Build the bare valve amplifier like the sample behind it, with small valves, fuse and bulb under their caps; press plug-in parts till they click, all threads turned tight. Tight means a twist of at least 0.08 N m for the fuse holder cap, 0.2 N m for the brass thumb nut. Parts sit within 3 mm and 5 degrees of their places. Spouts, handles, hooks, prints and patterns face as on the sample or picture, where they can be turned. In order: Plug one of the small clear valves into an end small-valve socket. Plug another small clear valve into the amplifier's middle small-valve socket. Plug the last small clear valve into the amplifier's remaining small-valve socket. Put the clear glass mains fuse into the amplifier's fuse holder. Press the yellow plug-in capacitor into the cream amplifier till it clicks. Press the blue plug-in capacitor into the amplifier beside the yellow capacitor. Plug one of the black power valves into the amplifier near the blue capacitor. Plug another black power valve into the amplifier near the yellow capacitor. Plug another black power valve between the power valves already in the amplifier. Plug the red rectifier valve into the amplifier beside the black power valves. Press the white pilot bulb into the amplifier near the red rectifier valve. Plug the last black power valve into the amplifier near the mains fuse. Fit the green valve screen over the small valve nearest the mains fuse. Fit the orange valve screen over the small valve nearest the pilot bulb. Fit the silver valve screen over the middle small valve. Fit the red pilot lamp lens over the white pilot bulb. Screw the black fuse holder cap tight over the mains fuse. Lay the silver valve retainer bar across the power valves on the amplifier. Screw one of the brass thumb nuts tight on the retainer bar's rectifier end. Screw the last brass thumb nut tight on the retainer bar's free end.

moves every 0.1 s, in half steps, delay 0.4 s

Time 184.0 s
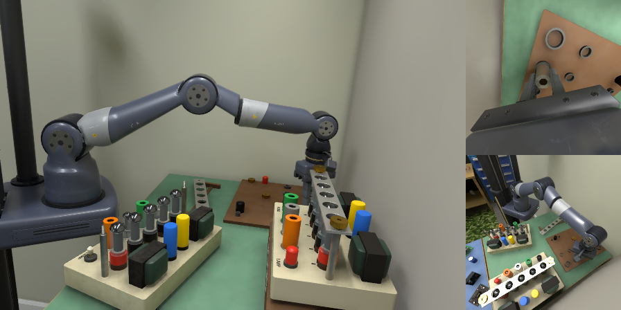C517 R566605479499600501410500456027e482530477

hold
hold
hold
hold
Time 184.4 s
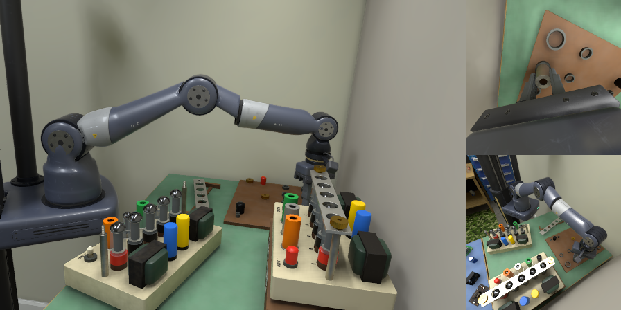C517 R566606479499600501412500452027e482531477

hold
R496496499
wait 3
R498498502498492498500
R498498502498486498500
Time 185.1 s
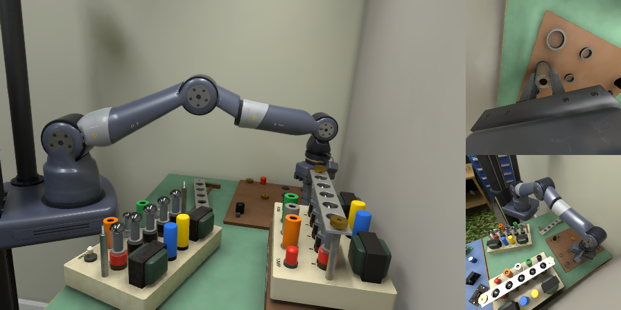C517 R565606479499600501412500452027e482530477

R498498500500484500500
R498500498500482500500
R498500498500478500500
R498500500500472500500
R498500500500468500500
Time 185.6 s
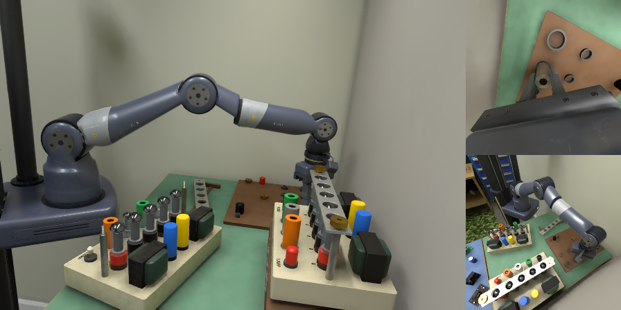C517 R565606480500600500414500448027e482530478

R496500499500468500500
R496496499500478500500
R498492500500488500500
R498490500
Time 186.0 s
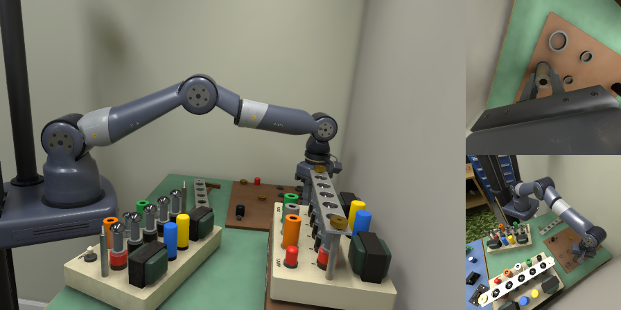C517 R565606479500600500423500436027e482530477

R498488500
R496488499
hold
hold
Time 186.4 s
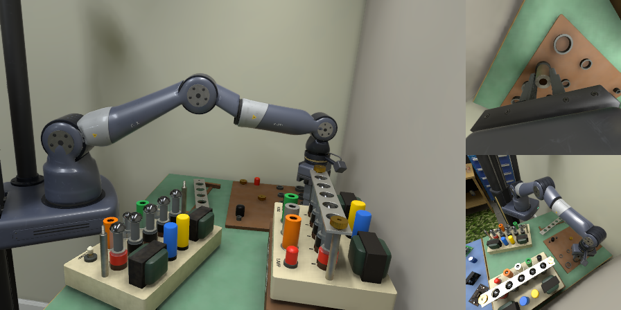C517 R565606479500600500434500425027e482530477

hold
R498500500
R498504500
R496506497
